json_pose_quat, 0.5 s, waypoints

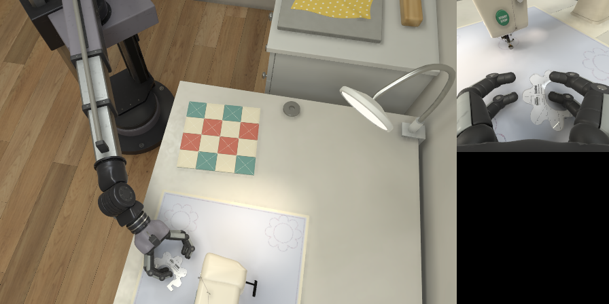R 994 -185 22, 81 17 -55, 21 -98 0, 49, tips 18 -33 131, 18 32 131, -18 33 131, -18 -33 131. Camera 1199 -146 1060, -36 23 -91, 56 83 -1
{"arm": {"position": [0.994, -0.185, 0.022], "rotation": [0.050, -0.877, -0.092, -0.469], "gripper": 0.049, "thumb": [0.018, -0.033, 0.131], "index": [0.018, 0.032, 0.131], "middle": [-0.018, 0.033, 0.131], "ring": [-0.018, -0.033, 0.131]}}

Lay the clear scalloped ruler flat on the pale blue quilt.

{"arm": {"position": [0.984, -0.166, 0.045], "rotation": [0.054, -0.849, -0.094, -0.518], "gripper": 0.064, "thumb": [0.018, -0.040, 0.141], "index": [0.018, 0.040, 0.141], "middle": [-0.018, 0.041, 0.142], "ring": [-0.018, -0.040, 0.141]}}
